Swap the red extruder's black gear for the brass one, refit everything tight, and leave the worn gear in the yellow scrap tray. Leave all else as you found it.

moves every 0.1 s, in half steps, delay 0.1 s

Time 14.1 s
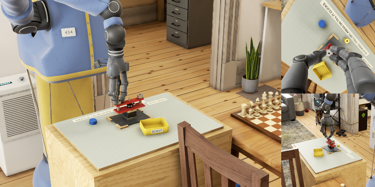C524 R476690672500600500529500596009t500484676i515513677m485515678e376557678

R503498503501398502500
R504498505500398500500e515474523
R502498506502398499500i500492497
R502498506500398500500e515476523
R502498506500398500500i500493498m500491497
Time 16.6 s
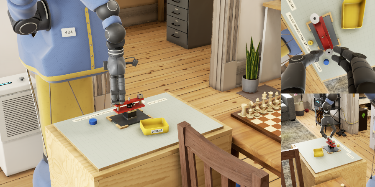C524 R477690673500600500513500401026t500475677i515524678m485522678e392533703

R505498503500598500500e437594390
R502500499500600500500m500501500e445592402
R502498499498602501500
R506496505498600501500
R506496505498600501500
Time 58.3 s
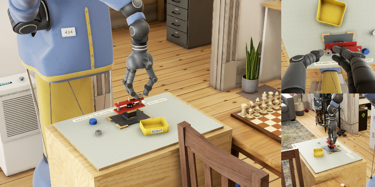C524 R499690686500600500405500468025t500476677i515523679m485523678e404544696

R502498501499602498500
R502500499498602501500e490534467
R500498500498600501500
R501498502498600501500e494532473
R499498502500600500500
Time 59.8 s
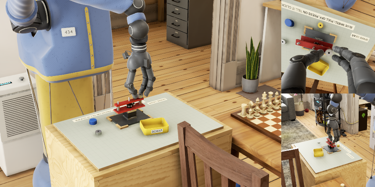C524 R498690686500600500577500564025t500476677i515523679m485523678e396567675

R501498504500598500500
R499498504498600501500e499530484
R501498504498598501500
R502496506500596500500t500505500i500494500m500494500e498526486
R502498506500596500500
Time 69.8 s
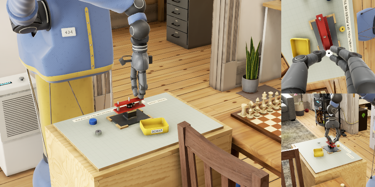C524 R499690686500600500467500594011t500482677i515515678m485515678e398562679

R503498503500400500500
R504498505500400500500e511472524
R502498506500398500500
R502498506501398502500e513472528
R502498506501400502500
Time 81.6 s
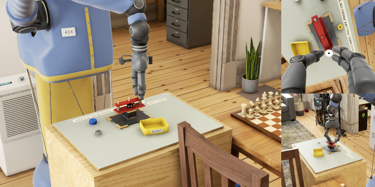C524 R499690686500600500496500600025t500476677i515523678m485523678e396567675

R499498502499598498500
R499498504498600501500
R500498506500602500500e499530484
R501498504500600500500
R499498504498598501500
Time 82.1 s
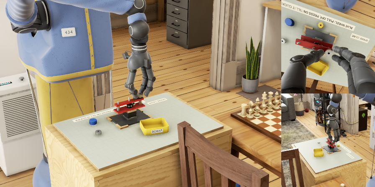C524 R498690686500600500576500565025t500476677i515523678m485523678e395574671

R499498504498596501500e500528485
R499498504499596498500
R502498506499596498500t500504500i500496500m500497500e498526488
R502498506500596500500t500505500i500494500m500495500
R504496505500596500500t500505500e503524491
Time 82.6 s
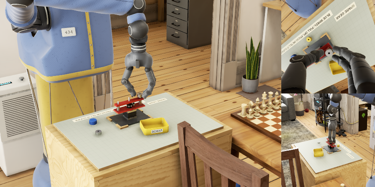C524 R498690686500600500598500480024t500477677i515522678m485523678e394580667

R501498504500576500500t500502500i500494500m500495500
R501498504500538500500t500499500i500494500m500495500
Rt500499500i500494500m500495500
Rt500503499i500498499m500499500
Rt500507497i500496497m500497498
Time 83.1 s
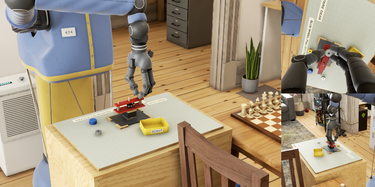C524 R498690686500600501575500434014t500479677i515515679m485517678e394584666

R499498502498478501500t500511496i500493496m500494497
R499498502498440501500m500493497e502488506
R501496502500414500500t500507498i500494498m500495498
R500496500500404500500t500507498i500493498m500494498e499478509
R500498500501402502500t500509497i500492498m500493498
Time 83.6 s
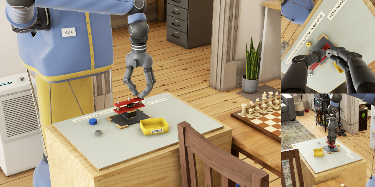C524 R498690686500600500597500474011t500482676i515514678m485516678e394582667

R502496499501404502500t500510496i500491497m500493497e504478511
R502498499501404502500
R502498499500404500500e502478512
R502496499500404500500i500492497
R502496499500402500500
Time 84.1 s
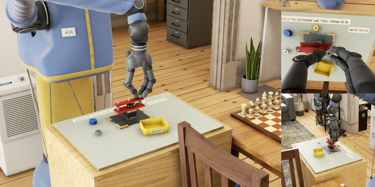C524 R498690686500600500581500559010t500482676i515514678m485515677e395575670

R502498501500400500500e504476513
R504496501500400500500
R504496501500400500500e508474519
R505498503501400502500
R505496503500400500500e510472520
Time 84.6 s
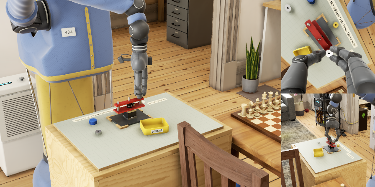C524 R499690686500600500501500600010t500482676i515514678m485515677e396568675

R503496503500400500500
R504496505500398500500
R504498505500400500500e511474522
R504496505500400500500
R502496508500398500500
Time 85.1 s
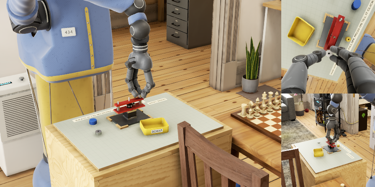C524 R499690686500600500421500561010t500482676i515515678m485515677e398560680

R502498506500398500500e509472524
R502498506500400500500
R502496506501400502500
R500496506502400501500e513472528
R500496506502400499500
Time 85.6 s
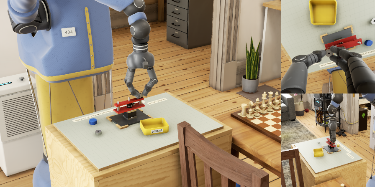C524 R500690686500600500404500472010t500482676i515514678m485516677e401551688

R500494506500398500500
R499496504500396500500e514472531
R499494504500396500500
R497494505500396500500
R497494503501396502500e515474535
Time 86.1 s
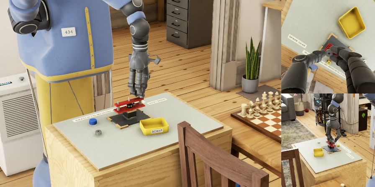C524 R499689687500600500467500406010t500482676i515514678m485516677e405542697

R499496502501414502500
R501496502500456500500
hold
Rt500508497i500492497m500494498
R501498504500500500500t500506498i500494498m500496499
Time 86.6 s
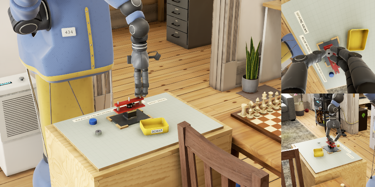C524 R499689687500600500515500401010t500482676i515514678m485516677e407538703

hold
R501490504500504500500
R500472500500512500500
R498462492500524500500e472510477
R493464477500540500500e463526455
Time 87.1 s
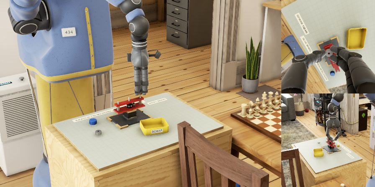C524 R499685687500600500509500400011t500482676i515515678m485516678e405537703

R487482458500554500500i500493497m500495498e461548434
R482502441500566500500t500508497i500492497m500494498e462566422
R476524428500576500500t500509497m500493498e463584413
R473538410498582501500i500491497e468582424
R470548401498584501500e477574438
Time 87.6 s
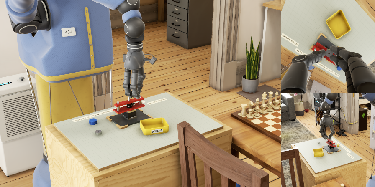C524 R494686672501600501453501412011t500482676i515514678m485516678e394550686

R468550397498582501500t500510496
R469550405498580501500
R473552418498574501500e480580448
R481552439498564501500e482588447
R487556456498554501500e489580457
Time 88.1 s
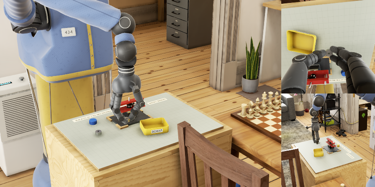C524 R486700646500600501406500466010t500482676i515514678m485516678e387569672

R492552475498538501500
R497540490496522499500
R500524500498510499500t500505498i500495498m500496499
Rt500501500i500499500m500499500
Rt500499500i500501500m500501500
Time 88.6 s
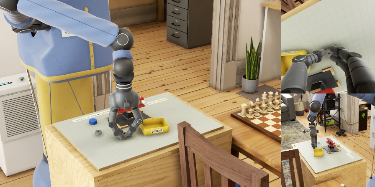C524 R484711641500600500400500491011t500482676i515514678m485516678e385583665

Rt500498500i500503500m500503500
Rt500497500i500504500m500504500
Rt500494500i500508500m500506500
hold
Rt500497500
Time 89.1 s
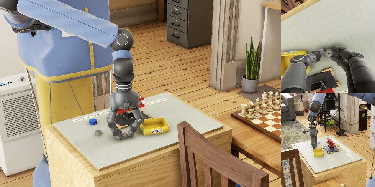C524 R484712641500600500400500491022t500477677i515521679m485521678e385583664

hold
hold
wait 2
R501480502
R501460504498502501500t500498500i500502499m500502500
R502444512498512501500
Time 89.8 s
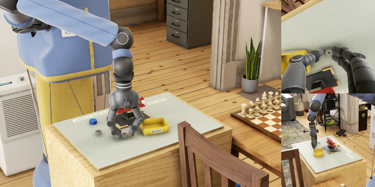C524 R484709641500600500400500491027t500475677i515524679m485523678e385582665

R503438524500524500500m500502500
R505438538500540500500
R506442555500552500500e494482508
R506446574501562502500
R508446589501568502500
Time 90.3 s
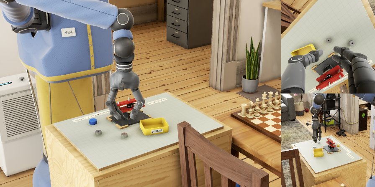C524 R485694650500600500403501524030t500473677i515526678m485525678e382576667

R509446600500570500500
R510450601500568500500e502484508
R509464591502562499500e510468518
R508482573502552501500e514470519
R504504549502540501500e512496505
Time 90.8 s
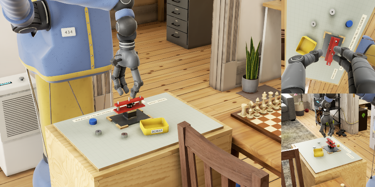C524 R487682674500600499434501575030t500473677i515526678m485525678e381569670

R504518528502526499500
R502516512500512500500
hold
hold
hold
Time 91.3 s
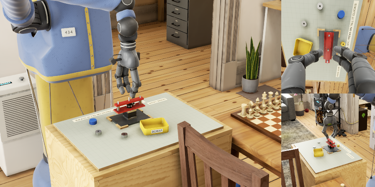C524 R488685679500600500447500585031t500473677i515526678m485525678e383569671

hold
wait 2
R501520504
R499540504t500504500i500497500m500495500
R499548502t500505500i500496500
R501538502t500505500i500496500m500495500
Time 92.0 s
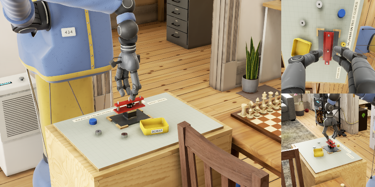C524 R488689680500600500447500585029t500474677i515525678m485525678e384572670

R501522504t500505500i500496500m500494500
Rt500505500i500496500m500495500
Rt500505500i500496500m500494500
Rt500500499i500496501m500500499
Rt500499499i500496500m500500499
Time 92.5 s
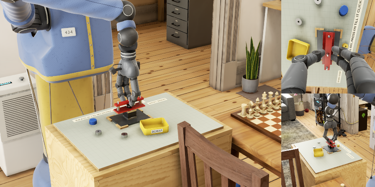C524 R488695679500600500447500585017t500480677i515520678m485518679e385575668

Rt500505498i500499499m500496498
R501494502t500510497i500497498m500492498
R501482502t500514496i500494497m500489497
R501466502t500513496i500492497m500489497
R501456502500502500500m500488496e493478511
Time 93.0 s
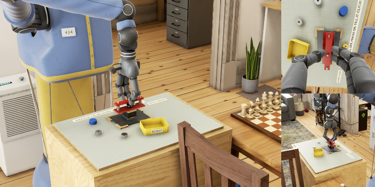C524 R488694679500600500447500585015t500481676i515518678m485518678e385575668

R499454498500504500500i500492497e491476511
R490462480500510500500e485476511
R479476458500516500500e477468515
R469492432500524500500e468482506
R462506416500532500500e463510488
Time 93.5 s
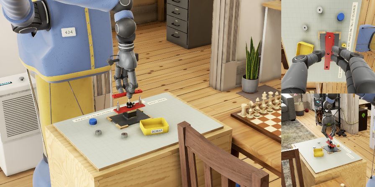C524 R485685675500600500453500588014t500481677i515518678m485517679e381567672

R457516408500538500500e460530479
R459522412498542501500e466534479
R465526427498544501500e473536479
R472534444498544501500e481538479
R479544458498542501500e491542478
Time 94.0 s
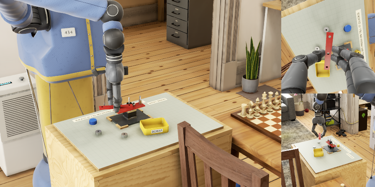C524 R475690652500600501486499599014t500481677i515518678m485517679e371572668

R486554469498538501500e495546476
R493564483498532501500e499550477
R496566495498526501500e502550479
R501552502498516499500e504540484
R501534504499508498500t500509497i500494498m500491497
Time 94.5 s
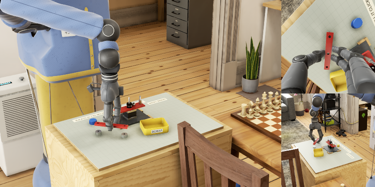C524 R471705644500600501519500598014t500481677i515518678m485517678e370584662

R499514504t500503499i500498499m500497499
Rt500499500i500501500m500501500
R501498502t500498500i500502500m500502500
Rt500497500i500503500m500503500
Rt500496500i500504500m500504500
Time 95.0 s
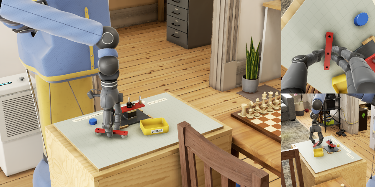C524 R471710644500600500523499597017t500480677i515520678m485519679e370587661

Rt500494500i500505500m500506500
Rt500496499i500503500
hold
Rm500501499
hold
hold
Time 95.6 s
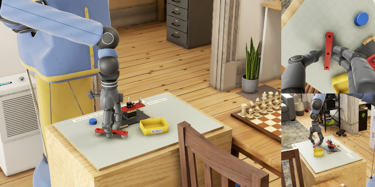C524 R471711644500600500523499597029t500473676i515525678m485525678e370587661

hold
R501478504
R501456504500498500500t500499500
R502436506500486500500t500503500i500498500m500498500
R505430511499472502500t500502500i500499500e504454520
R511432522499456502500t500503499i500497499m500497499e511450524
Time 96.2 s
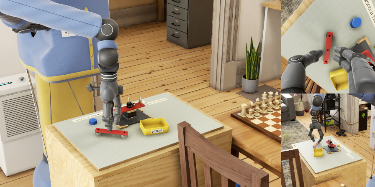C524 R471701645501600500516500599027t500474676i515524678m485524678e368583663

R517440535501444502500t500499500i500501500m500501500e515456523
R523452547501434502500t500500501i500500501m500500501e519460521
R531462560500426500500i500501501e525460522
R538468576500424500500e532462524
R542472590502426501500e541466523
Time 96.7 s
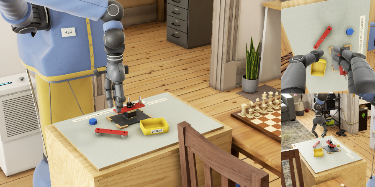C524 R477688656500600500459500591026t500475677i515524678m485524678e373570669

R546476597502432501500e545470524
R545482593500442500500e544476522
R534496571500458500500e535488512
R522508544502472499500e524500503
R510508520502486499500e510508497
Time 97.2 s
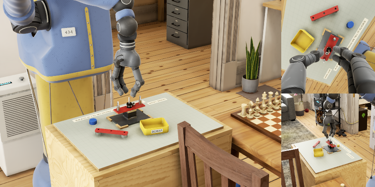C524 R488685678500600499419500558026t500475677i515524678m485524679e384561676

R502502508e501508496
hold
hold
hold
hold
hold
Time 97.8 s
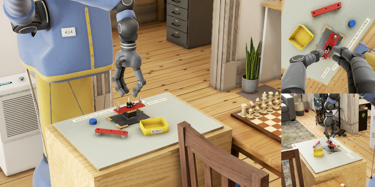C524 R488686679500600500416500555026t500475677i515524678m485524679e385562676

R501512502
R501526504
R501542504
R501548502t500505500i500495500m500495500
R501542502t500506500i500494500m500494500
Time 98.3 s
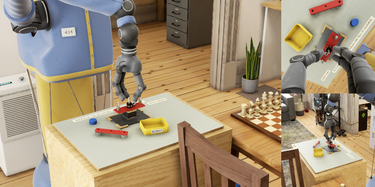C524 R488693679500600500417500555026t500476677i515524678m485523679e386565674

R501526502t500506500i500494500m500494500
R499512504t500506500i500494500m500494500
Rt500506500i500494500m500494500
Rt500501500i500494500m500494500
Rt500500499i500499499m500493499
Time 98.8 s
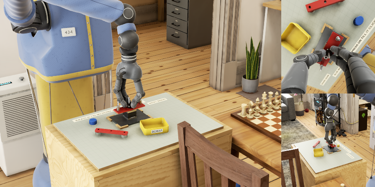C524 R488698679500600500417500555011t500482678i515516679m485515679e388569672

Rt500506497i500496498m500497498
Rt500512496i500494497m500495497
R501496502t500513496i500493498
R501480502t500511496e498488507
R501462502t500511496i500492497m500493497
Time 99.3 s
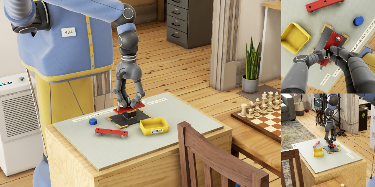C524 R488698679500600500417500555008t500484677i515515678m485513678e388569672

R501448504t500512495i500491496m500492497
R501444502
R501448502500494500500m500491497
R506456498500486500500t500513495i500491497
R525478480501470502500i500490496
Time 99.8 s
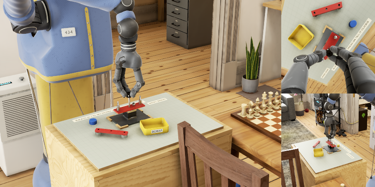C524 R488685679500600500415500552008t500484677i515515678m485513678e385562675

R548504460501454502500m500491496e552498511
R567536444501442502500m500490496e571514508
R573552436500436500500e581526507
R574560434499434498500
R569556437498440499500
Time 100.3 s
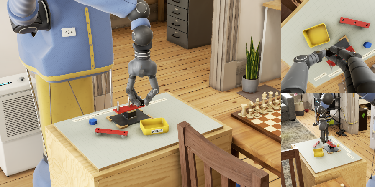C524 R503692665499600501400499507007t500484677i515515678m485513678e399563679

R552544451498454499500
R536528468498468499500
R519512486498484499500
R506502498
hold
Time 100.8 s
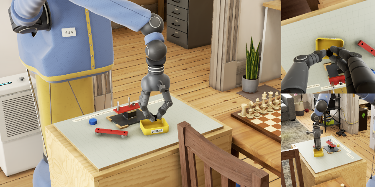C524 R513701656499600501403499476007t500484677i515515678m485513678e414569681

R501498502499500498500
hold
hold
R501496502
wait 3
R502510501500498500500e505522488
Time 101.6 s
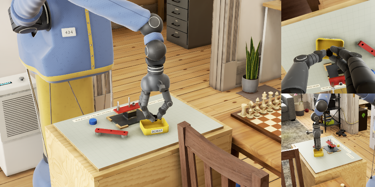C524 R513701655500600500403500476007t500484677i515515678m485513678e414569680

R502522501e503542476
R502534501e503546476
R501536502
R501528504
R501518504t500509496i500492497m500493497
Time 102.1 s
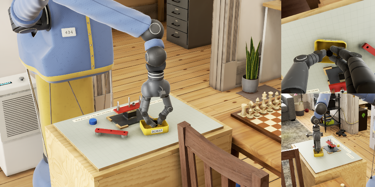C524 R514707655500600501403500475007t500484677i515515678m485513678e414576676

Rt500503499i500497499m500498499
Rt500499500i500501500m500501500
R501498502t500498500i500502500m500502500
Rt500497500i500503500m500503500
Rt500497500i500503500m500503500
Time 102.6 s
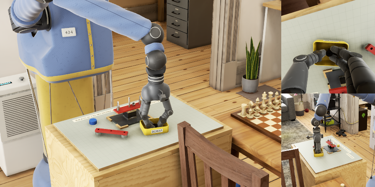C524 R514710655500600500403500475010t500483677i515516679m485515678e414578676

Ri500503500m500503500
Ri500501500
hold
hold
R499478502
R499454502t500497500i500503500m500503500
